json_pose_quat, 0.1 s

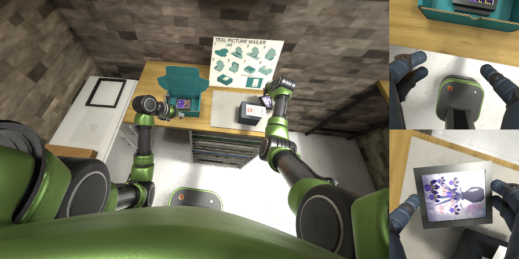R 738 -379 65, 8 -26 -96, -92 -38 3, 94, tips 0 -54 146, 12 56 147, -12 57 147. L 501 178 136, 34 3 -94, 9 -100 0, 71, tips 0 45 145, 12 -44 146, -12 -43 146. Base. Camera 98 7 815, 45 6 -89, 13 -99 0
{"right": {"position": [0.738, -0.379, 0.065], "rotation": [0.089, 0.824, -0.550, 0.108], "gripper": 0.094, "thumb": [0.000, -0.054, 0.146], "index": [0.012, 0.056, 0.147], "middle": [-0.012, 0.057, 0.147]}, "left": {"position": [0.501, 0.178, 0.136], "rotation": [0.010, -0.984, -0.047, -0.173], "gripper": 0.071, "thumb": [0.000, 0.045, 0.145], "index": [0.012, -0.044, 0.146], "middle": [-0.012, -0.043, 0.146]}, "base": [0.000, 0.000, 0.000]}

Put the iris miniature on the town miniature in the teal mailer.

{"right": {"position": [0.737, -0.379, 0.113], "rotation": [0.089, 0.823, -0.550, 0.107], "gripper": 0.079, "thumb": [0.000, -0.040, 0.146], "index": [0.012, 0.043, 0.148], "middle": [-0.012, 0.044, 0.148]}, "left": {"middle": [-0.012, -0.044, 0.146]}}
